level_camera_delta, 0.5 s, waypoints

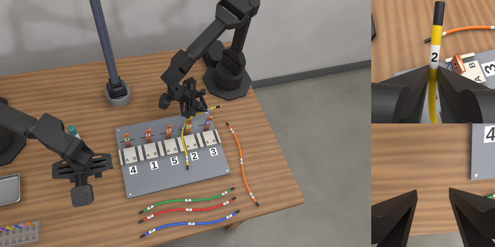R -215 828 275, 0 100 -1, 97 0 23, 30. L 136 878 559, 66 75 -3, -4 -1 -100, 7. Camera 999, 7 87 49, 100 -8 0

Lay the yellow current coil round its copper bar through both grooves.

R500500500500500500499 L504505443513570516493
